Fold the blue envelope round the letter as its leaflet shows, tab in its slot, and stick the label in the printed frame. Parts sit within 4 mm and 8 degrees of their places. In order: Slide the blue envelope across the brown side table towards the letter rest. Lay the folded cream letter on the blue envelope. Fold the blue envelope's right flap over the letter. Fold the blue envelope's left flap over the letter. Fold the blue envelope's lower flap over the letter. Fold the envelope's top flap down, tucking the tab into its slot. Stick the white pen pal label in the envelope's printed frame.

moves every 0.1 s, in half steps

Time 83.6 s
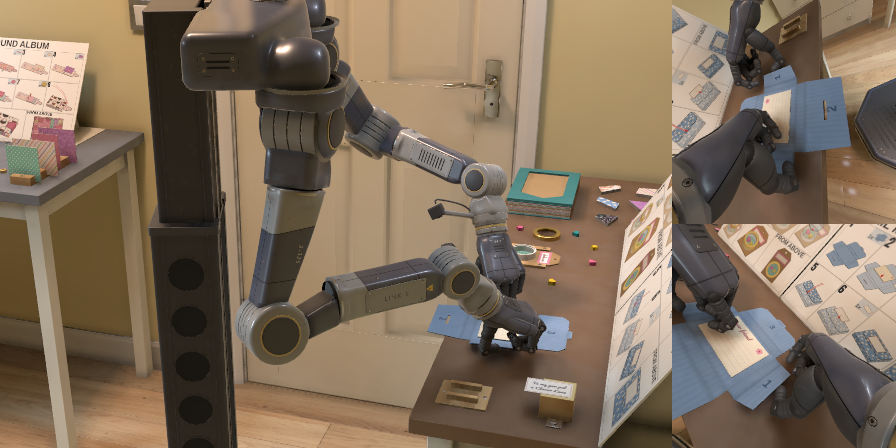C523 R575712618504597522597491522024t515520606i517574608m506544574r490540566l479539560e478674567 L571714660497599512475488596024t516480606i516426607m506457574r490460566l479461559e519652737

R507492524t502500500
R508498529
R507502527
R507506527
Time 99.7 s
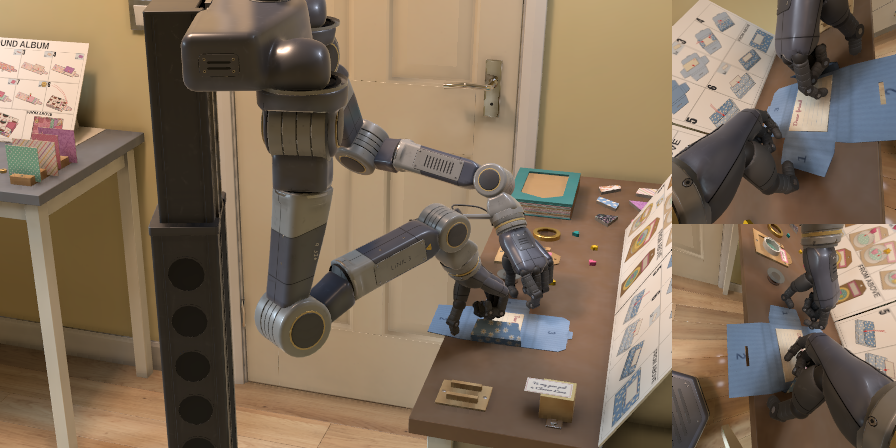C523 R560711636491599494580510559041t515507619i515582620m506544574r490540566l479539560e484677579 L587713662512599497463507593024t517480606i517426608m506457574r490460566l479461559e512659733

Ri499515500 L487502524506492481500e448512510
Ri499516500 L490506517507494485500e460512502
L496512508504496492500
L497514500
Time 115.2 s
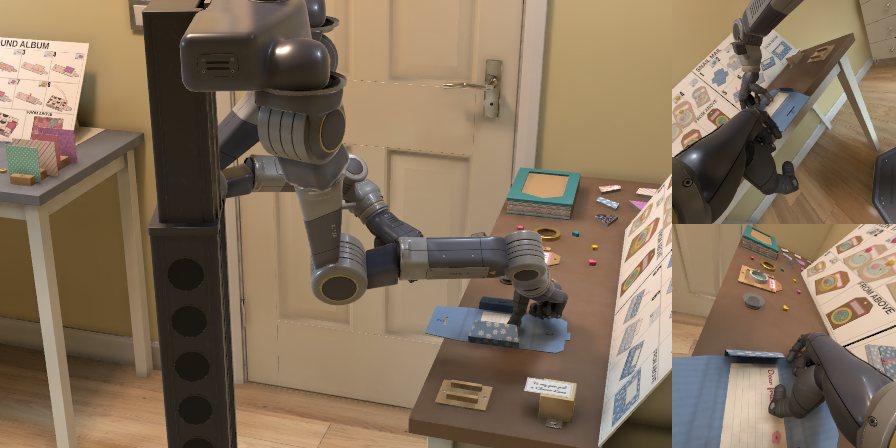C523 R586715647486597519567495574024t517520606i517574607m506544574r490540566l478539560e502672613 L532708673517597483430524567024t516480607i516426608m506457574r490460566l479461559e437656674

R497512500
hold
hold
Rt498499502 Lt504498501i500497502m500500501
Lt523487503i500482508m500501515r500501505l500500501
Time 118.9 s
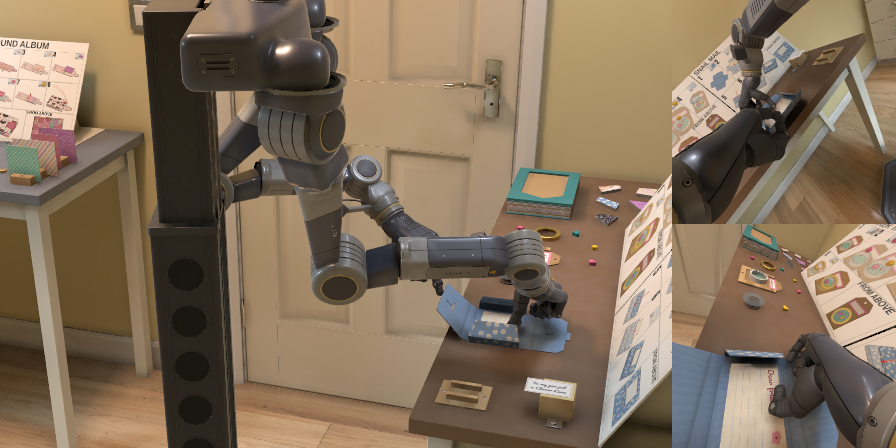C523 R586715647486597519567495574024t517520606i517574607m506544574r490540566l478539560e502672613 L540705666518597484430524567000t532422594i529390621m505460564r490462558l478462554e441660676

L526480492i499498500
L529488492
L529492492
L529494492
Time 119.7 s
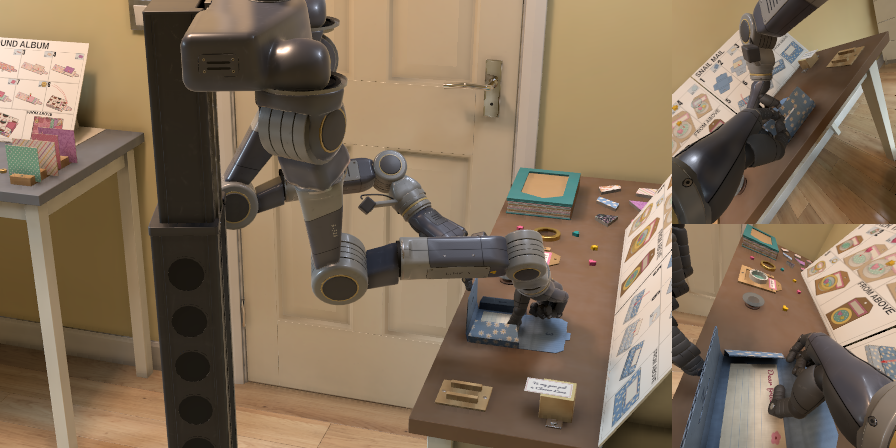C523 R586715647486597519567495574024t518520606i517574607m506544574r490540566l478539560e502672613 L552702663518597484430524567000t532422594i528389621m505460564r490462558l478462554e452668681

L524510493
L520516493i501500500
L515522494
L512524496i501501501
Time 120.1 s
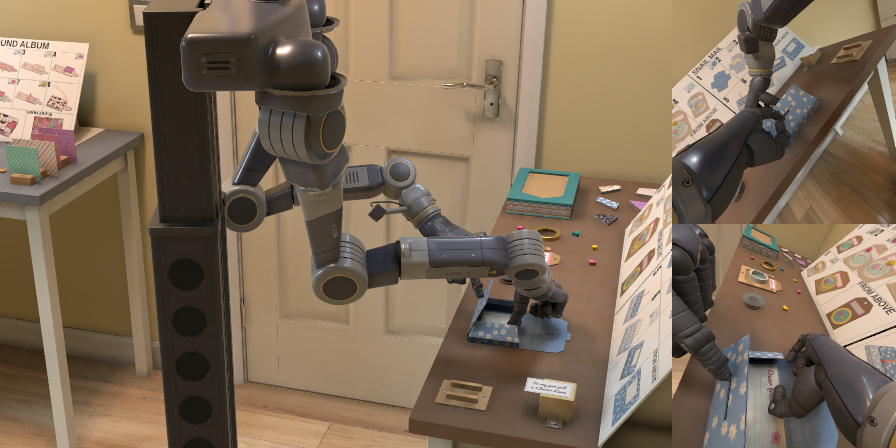C523 R586715647486597519567495574024t517520606i517574607m506544574r490540566l478539560e502672613 L557705662518597483430525567000t532422594i529389620m505460564r490462558l478462554e456670682

L508526497i500501501
L506526498
R497512500t500500503 L505522497i500503501e507502495
R497510500 L505518497
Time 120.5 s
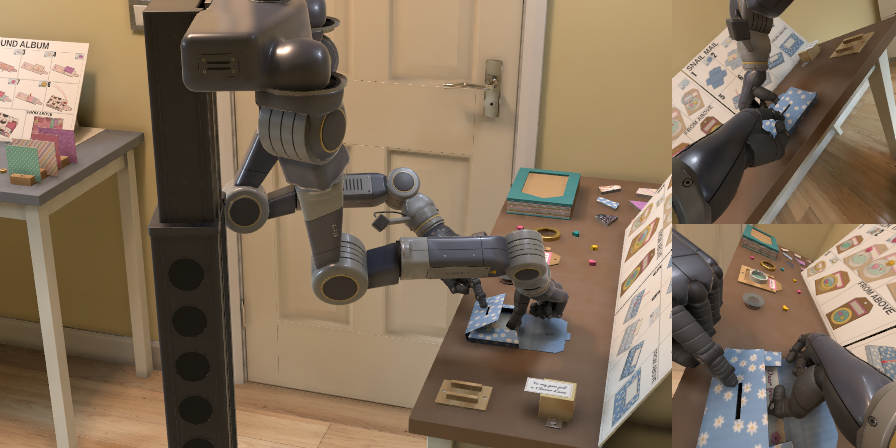C523 R586714647486597519567495574025t518519606i517574607m506544574r490540566l478539560e502672613 L558710661518597483430525567000t532422594i529389621m505460564r490462558l478462554e457671682

R499502498 L506516498
R503492498t499500502 L506516498i499503501
R513482494500502500500 L504514499i499504502
R522474489497506500500t499500499e521486519 L500510500
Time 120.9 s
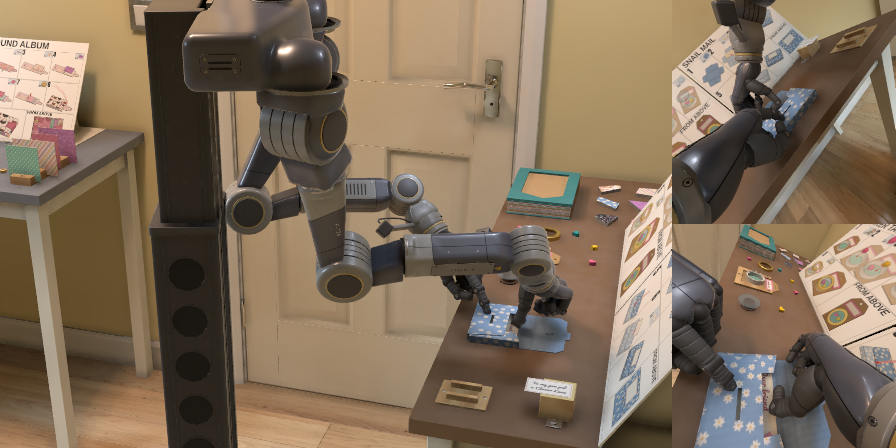C523 R588712646486597518568496573024t517520609i517574607m506544574r490540566l478539560e503671614 L560713661518597483430525567000t532422594i529388621m505460564r490462558l478462554e458672682

R525476487493512500500t499500498 L497506500i499505502
R521484488485520503500 L497508500i499505502
R515490487482526505500
R512494486482528505500 Li499506502
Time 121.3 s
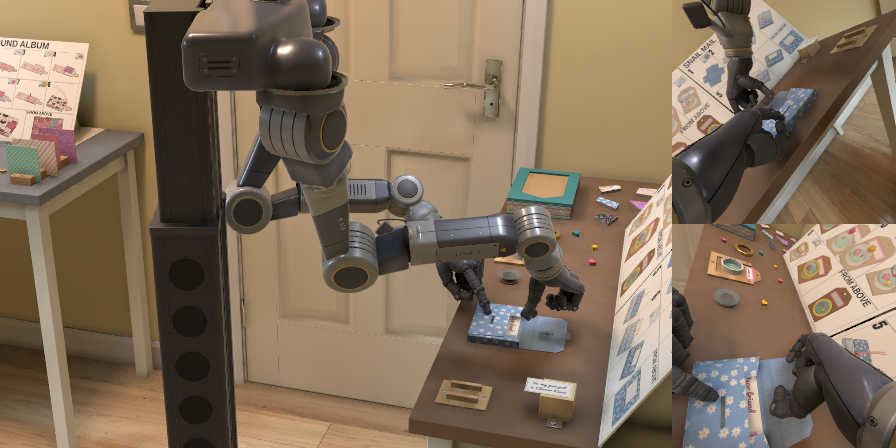C523 R593709643486598511577504564024t516520607i517574607m506544574r490540566l478539560e506669618 L560713661518597483430525567000t532422594i529388621m505460564r490462558l478462554e458671682

R512494486479528505500
R512492489479528505500
R512494489480528507500 Li499507502
R514496488482528505500
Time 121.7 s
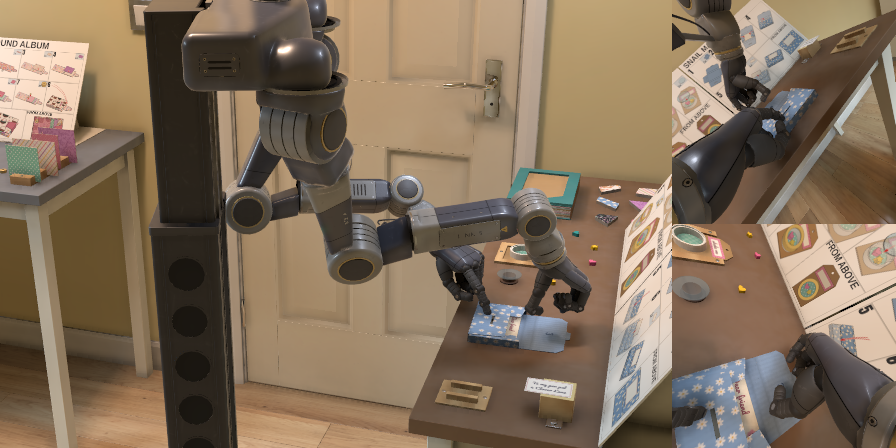C523 R596708640482598499588516544024t516520607i517574607m506544574r490540566l478539560e507667621 L560713661518597483430525567000t532422594i529389621m505460564r490462558l478462554e458671682

R516500488485528506500
R517510490489530508500 Li499507503
R515516494493528507500 Li499508503
R512514496496520505500
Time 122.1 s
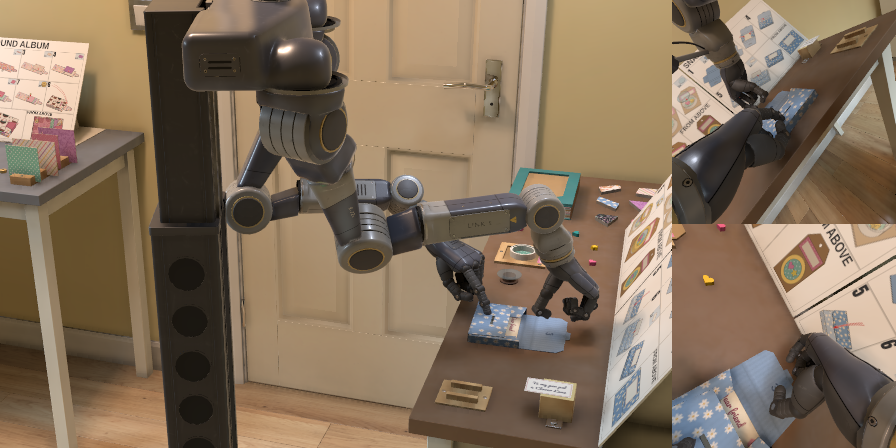C523 R600710638476597495595525520024t516520607i517574607m506544574r490540566l478539560e511663624 L560713661518597482430525567000t532422594i529389621m505460564r490462558l478462554e458671682

R508510497500512503500
Li499508503
R500502500500502500500
R498500501 Li499509503
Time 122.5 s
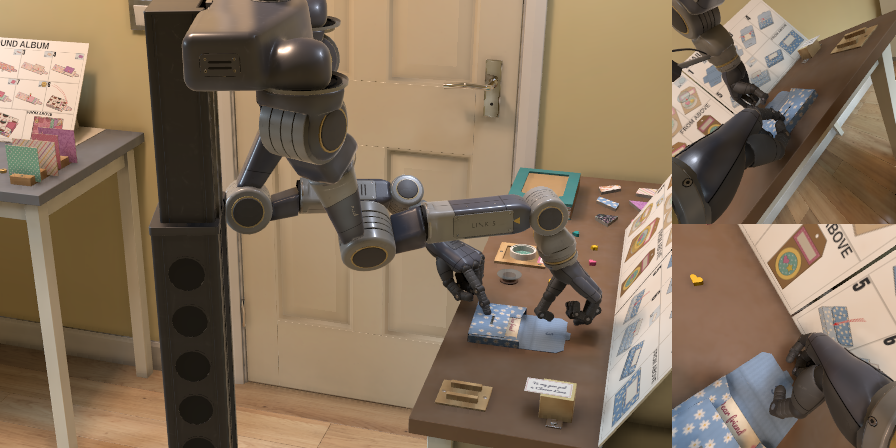C523 R600711638474597496595526516024t516520607i517574607m506544574r490540566l478539560e513662625 L560713661519597482430525567000t532422594i529389621m505460564r490462558l478462554e458671682

hold
hold
hold
hold
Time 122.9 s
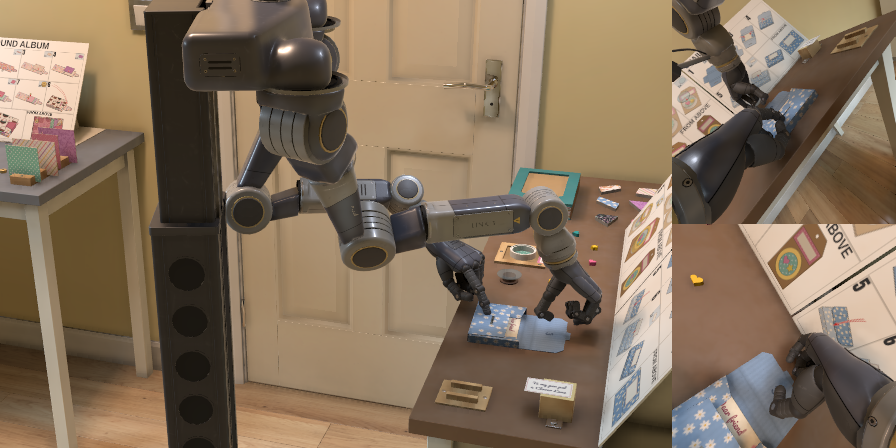C523 R600711638474597496595526516024t516520607i517574607m506544574r490540566l478539560e513662625 L560713661519597482430526567000t532422594i529390621m505460564r490462558l478462554e458671682

hold
R497506500
R494512499 Li499509503
R493514500
R491512501499500498500
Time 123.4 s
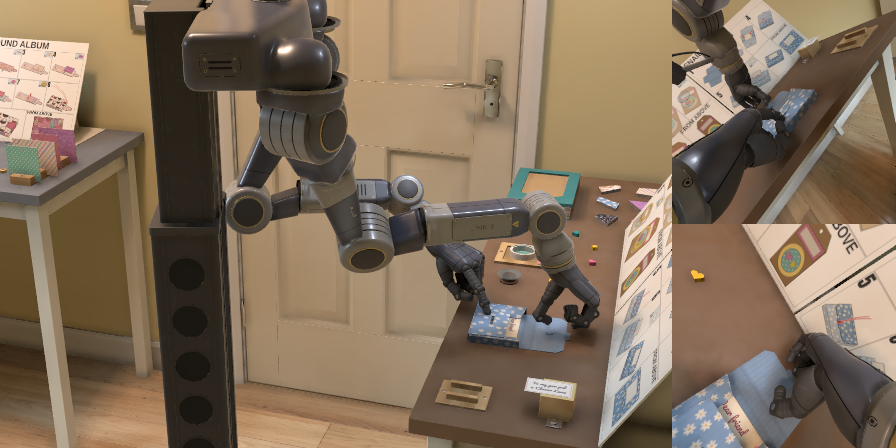C523 R600713638474597496595526516024t516520607i517574607m506544574r490540566l478539560e512663624 L560713661519597482430526567000t532422594i529390621m505460564r490462558l478462554e458671682

R488508501e490502502
R487502502
R488498504i499500501
R491492501
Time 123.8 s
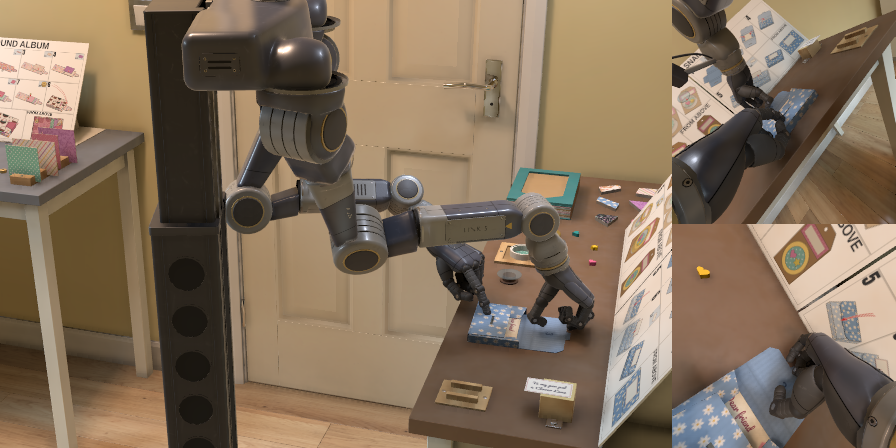C523 R598714638475597496596525516025t516520607i517575608m506544574r490540566l478539560e509664625 L560713661519597482430526567000t532422594i529390621m505460564r490462558l478462554e458671682

R493488500
R496482501
R494478502i500497499 Li498509503
R491476501i500496499
